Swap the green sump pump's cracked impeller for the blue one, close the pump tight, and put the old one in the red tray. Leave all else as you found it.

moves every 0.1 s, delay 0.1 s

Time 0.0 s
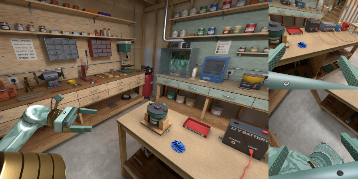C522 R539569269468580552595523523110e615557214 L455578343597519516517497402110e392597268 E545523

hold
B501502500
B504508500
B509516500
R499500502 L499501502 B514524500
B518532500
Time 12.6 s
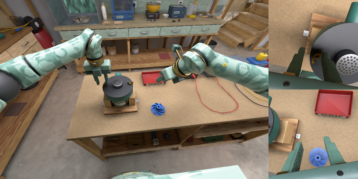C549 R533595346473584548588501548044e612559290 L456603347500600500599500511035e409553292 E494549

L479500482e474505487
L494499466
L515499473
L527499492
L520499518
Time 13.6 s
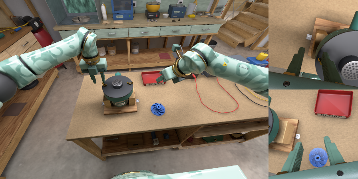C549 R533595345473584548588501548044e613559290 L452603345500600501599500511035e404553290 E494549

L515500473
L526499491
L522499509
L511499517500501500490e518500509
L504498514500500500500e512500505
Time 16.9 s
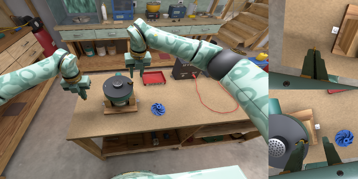C549 R498596352499600503599501514038e562549313 L433623330500600500599500511002e387563275 E494549

R486499502495504499497 L496550498
R494499501498502499497 L497543498
L497535498
R500500499500500500500 L499525498
L500515499
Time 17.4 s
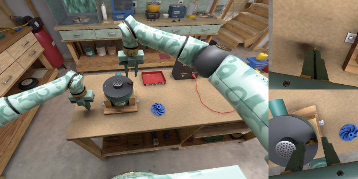C549 R495595352500600500599500511035e555547313 L432641330500600500599500512002e389573272 E494549

L500510500
L500509500
R501499500
L500502499
hold
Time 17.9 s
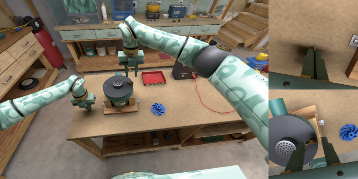C549 R495595352500600500599500511035e555548313 L432644330500600501599500512002e390575272 E494549

hold
L500500500
hold
hold
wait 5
R501510501 L500500500500500500522
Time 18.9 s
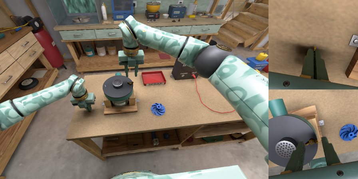C549 R495595352500600500599500511035e555547313 L432644330500600500599500512002e390575272 E494549

R503520502 L500498500
R503523502 L500490499
R502519500 L500481499501501500506
R499511495 L498473500504502500500
R497504489 L496468501507503500511
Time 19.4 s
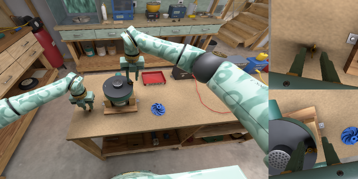C549 R496605352500600500599500511035e556553313 L432638330500600503599500510030e388572271 E494549

R498499485 L493462503511504500500
R500499482 L492458503514505500512
R501499478 L491455503516506500500
R505499481 L491454502517506499511
R517499491 L491454503517507499500
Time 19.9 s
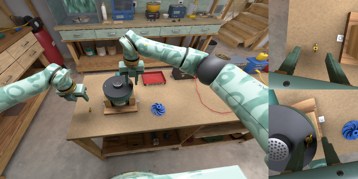C549 R496605344500600501599500511035e561555313 L427616332501596528600498501064e377563263 E494549

R526500502 L491455504517507500510
R520500521 L492458504516506500500
R505499534500500500500 L494461503514505500504
R486499527 L494470502511504500500
R474499507 L495481502507503500500
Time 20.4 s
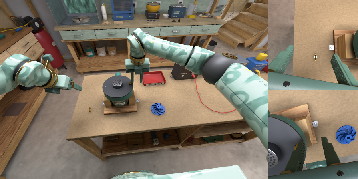C549 R499605353500600499599500511034e560553313 L423594333505585553599500490078e370557253 E494549

R481499481 L498490501
R495499466e515510498
R515499473 L501499499
R526499493 L501500498501500500500
R520499518
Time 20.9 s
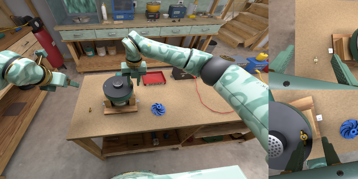C549 R501604344499600501599500511036e566555312 L422593333506584555599500489078e369556252 E494549

R506500534
R486499527
R475499508
R481499481
R495499466 L500499499
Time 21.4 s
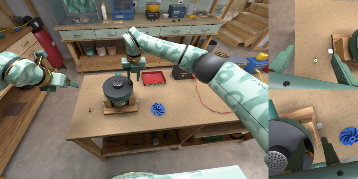C549 R496604351500600500599500511035e558553313 L422593333506583555599500489078e369556251 E494549

R514499472
R526499492
R520500518
R506500534
R486499526
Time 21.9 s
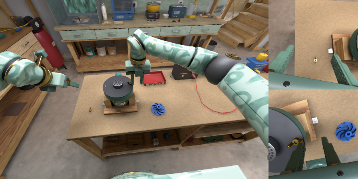C548 R502604351500600500599500511035e563553313 L422593333506583555599500489078e369556252 E494549

R474499507e471500501
R481499481e493507499
R495499466
R515499472
R527500492
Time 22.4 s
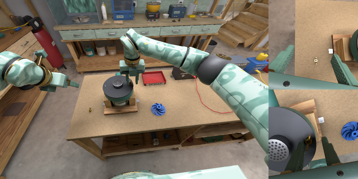C549 R498604344500600501599500511035e563555312 L423593333506583555599500489078e369556252 E494549

R520500518
R505500534
R485499526
R474499506
R480499481
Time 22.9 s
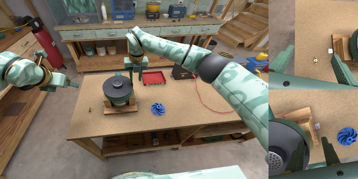C549 R498604353500600500599500511035e558552313 L422593333506583555599500489078e369556251 E494549

R495499466
R515499472
R527499492
R519499518
R505500533
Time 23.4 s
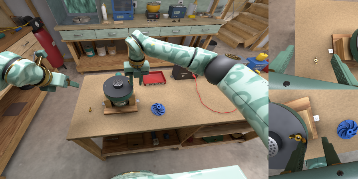C548 R502604349500600500599500511035e566553313 L422593333506583555599500489078e369556252 E494549

R485499526
R474499508
R480499490e487505499
R491499481500500500490
R496499485
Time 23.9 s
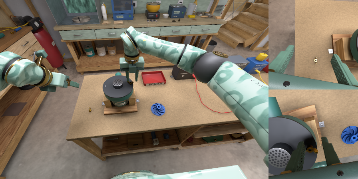C549 R496604350500600500599500511033e558553313 L423593333506583555599500489078e369556252 E494549

R496499494500500500483
R495499498
R496499499
hold
hold
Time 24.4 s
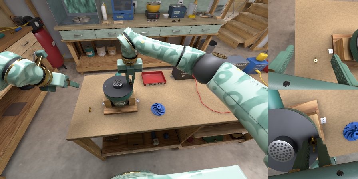C549 R494603348500600500599500511016e556553313 L422593333506583555599500489078e369556252 E494549

R501500499500500501497
R500500500
R500500500500500500500
hold
hold
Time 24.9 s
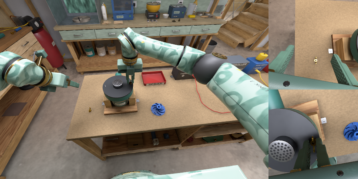C549 R494604348500600500599500511013e556553313 L422593333506583555599500489078e369556252 E494549

R500499499500500500487
hold
hold
hold
hold
hold
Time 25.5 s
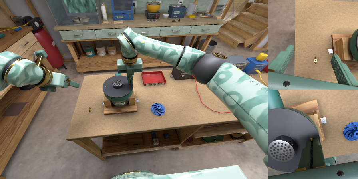C549 R494603348500600500599500511002e556553313 L422593333506583555599500489078e369556252 E494549

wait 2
R500493499 L511500502500502500500
R502488500 L523500504500505500500
R509488503 L538500507500509500500
R519492508 L548500509501512500500
R531495514 L555501511501513499500
R540498518 L557501511501513499500
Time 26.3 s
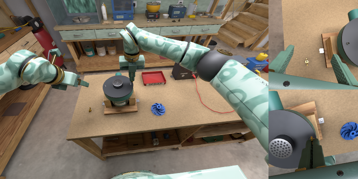C549 R499599350500600500599500511002e562550313 L439593337513583554597500476078e377560265 E494549

R543506519 L557500511501513500500
R542516518 L556500510501513500500
R534530515 L554500510501513500500
R524541510 L548501509501512499500
R514548506 L537500507501510499500
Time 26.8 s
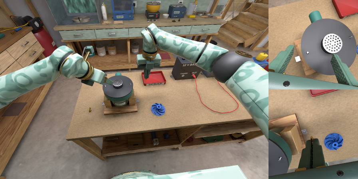C549 R518608359500600499599500511002e572555311 L468594342526583550589500454078e393562281 E494549

R508551503 L525500504501506499500
R504551502501500500500 L512499501501503500500
R504550501e492530492
R503543501 L500499500
R502536501
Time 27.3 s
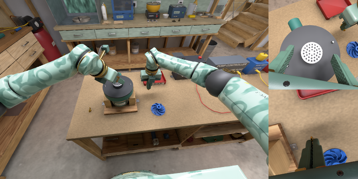C549 R522634361500600499599500511002e569569308 L477594344530582549585501447078e397563284 E494549

R502524501
R501515500
R500510499
R500509499
R500505500
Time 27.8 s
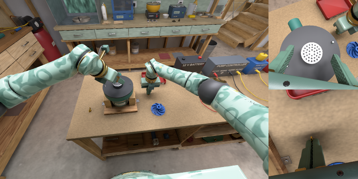C549 R523645361500600500599500511002e567574306 L477594344530582549585500447078e398563284 E494549

hold
hold
L501507501500500500497
L502514503
L502518504500500500496
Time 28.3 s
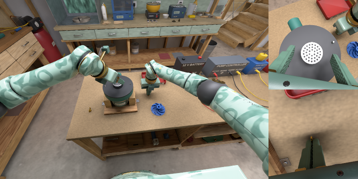C549 R523645362500600500599500511002e566574307 L477597345530582549585500447075e398564284 E494549

L503519504500500500493
L502518503
L502514502
L501508501
hold
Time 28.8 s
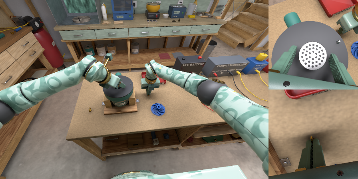C549 R523645362500600500599500511002e566574307 L478605347530582549585500447068e400569283 E494549

hold
L500499500500500500460
L500499500500500500460
L500499500500500500460
L500499499500500500490
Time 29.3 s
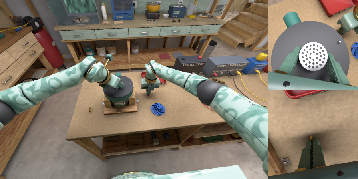C549 R523645362500600500599500511002e566574307 L478605347530582549585500447053e400569283 E494549

L500499499500500500490
L500499500500500500490
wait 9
R499501499500500500522 L500492499
R499499499 L500486499
R499491499 L500481500
R500479500501499501503 L497479499
R499470500503497502500 L485480497500497499500
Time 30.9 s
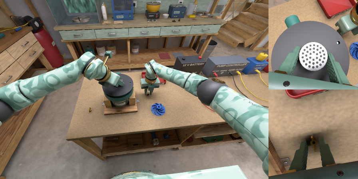C549 R522642361500600500599500512027e568572307 L478598346530582549585500447053e399565284 E494549

R497465499505494502505 L470483495500493499500
R494459499507490503500 L457490494500490500500
R493454499509488505505 L449495493500489500500
R493452500510487506500 L446498492500488500500
R492453499509486506505 L447499492500488500500
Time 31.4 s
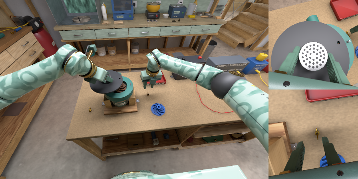C549 R520623361493599512596504526037e580564308 L459594344524582553592499460053e385562274 E494549

R489457497509486505500 L447498492500488500500
R485461495510486505504e512492498 L446499492500488500500
R479466493510486506500 L448499492500489500500
R474471491510486506500 L454499493500490500500
R467478487510486506500 L465498495500492501500
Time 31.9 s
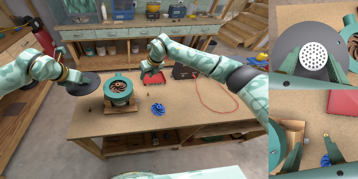C549 R512603359478594525586506550046e585559307 L432593340513582556598499479053e373559258 E494549

R461485484510486506500 L476499496500494501500
R456492482510487506500 L488499497
R453497481510487505500
R453501479509487505500
R457502481508489505500
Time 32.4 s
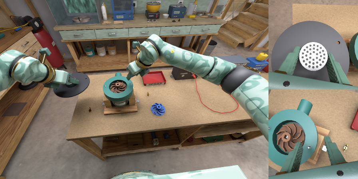C549 R491597350462586534571503571046e578562309 L423593339508582557599500486053e370558254 E494549

R467501485506492504500
R478501489504494503500
R489500494
R496500498501499501500
R500499500
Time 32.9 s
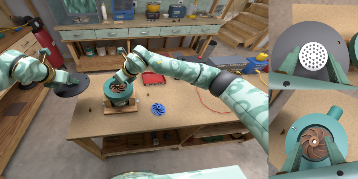C549 R478598345454581536562500578046e572565309 L423593339508582557599500486053e371558254 E494549

hold
hold
hold
R499506501500500500497
R498513502500500500494
R497518502
